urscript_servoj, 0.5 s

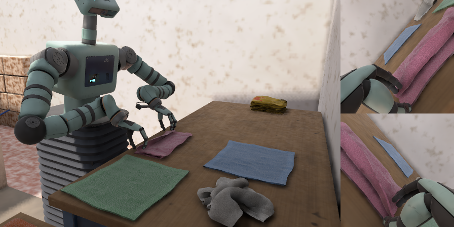R joints 34 49 -57 138 31 -102 104, 400 -130 827, 22 3 -98, 97 11 22, 30, tips 13 18 104, 18 61 106, 4 60 106. L joints 39 50 -64 139 33 -110 116, 390 127 827, 22 -2 -97, -97 6 -22, 30, tips 12 -18 105, 17 -61 106, 3 -61 105. Torso joints 219. Base. Camera 962 -966 1214, -44 86 -25, 89 46 1
servoj([0.5847, 0.8635, -0.9877, 2.4063, 0.5441, -1.7816, 1.8112]) # right
rq_move(161) # right
set_thumb([0.013, 0.018, 0.104]) # right
set_index([0.018, 0.061, 0.106]) # right
set_middle([0.004, 0.060, 0.106]) # right
servoj([0.6780, 0.8742, -1.1194, 2.4312, 0.5797, -1.9164, 2.0204]) # left
rq_move(161) # left
set_thumb([0.012, -0.018, 0.105]) # left
set_index([0.017, -0.061, 0.106]) # left
set_middle([0.003, -0.061, 0.105]) # left
set_torso([0.219])
set_base([0.000, 0.000, 0.0000])

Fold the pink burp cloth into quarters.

servoj([0.6079, 0.8367, -0.9030, 2.4415, 0.8941, -1.9762, 1.8487]) # right
set_middle([0.003, 0.061, 0.106]) # right
servoj([0.6910, 0.8565, -1.0238, 2.4695, 0.9213, -2.0608, 2.0379]) # left
rq_move(160) # left
set_base([0.000, 0.000, -0.0001])
